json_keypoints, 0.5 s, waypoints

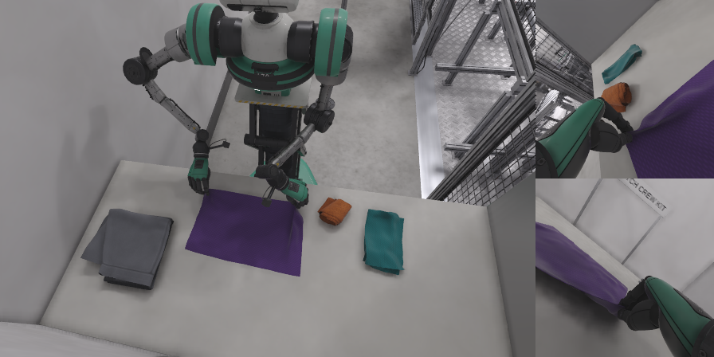R 379 -217 888, 47 8 -88, 87 12 48, 0, tips 15 44 124, 22 53 126, 3 47 126, -12 47 122, -28 49 110. L 378 156 890, 0 2 -100, -3 -100 -2, 0, tips 13 -40 125, 22 -51 126, 9 -53 127, -13 -48 121, -28 -49 109. Base. Camera 855 219 1950, -47 -16 -87, -20 98 -8
{"right": {"points": [322.0, -225.7, 993.3, 370.1, -217.7, 883.2, 387.5, -215.4, 892.8], "thumb": [15.3, 43.7, 123.7], "index": [22.0, 52.7, 126.4], "middle": [2.8, 47.3, 125.7], "ring": [-12.4, 47.0, 122.1], "little": [-27.9, 49.4, 109.5]}, "left": {"points": [378.3, 154.3, 1010.2, 377.5, 146.4, 890.1, 378.0, 166.4, 890.4], "thumb": [13.3, -39.8, 124.9], "index": [21.7, -51.0, 125.9], "middle": [9.1, -52.9, 127.5], "ring": [-12.8, -47.5, 121.2], "little": [-27.6, -48.9, 109.3]}, "base": [0.0, 0.0, 0.000]}

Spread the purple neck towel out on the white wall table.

{"right": {"points": [293.4, -226.0, 973.1, 343.9, -217.8, 864.1, 361.1, -215.5, 874.0], "thumb": [20.4, 79.6, 102.5], "index": [18.8, 27.7, 114.1], "middle": [5.3, 36.0, 118.6], "ring": [-12.4, 47.3, 122.0], "little": [-27.8, 50.2, 109.5]}, "left": {"points": [352.1, 156.3, 991.0, 351.4, 147.0, 871.0, 351.4, 167.0, 871.1], "thumb": [20.3, -81.0, 101.8], "index": [18.1, -25.9, 112.8], "middle": [4.7, -38.0, 119.2], "ring": [-12.8, -47.4, 121.1], "little": [-27.3, -49.1, 109.2]}}
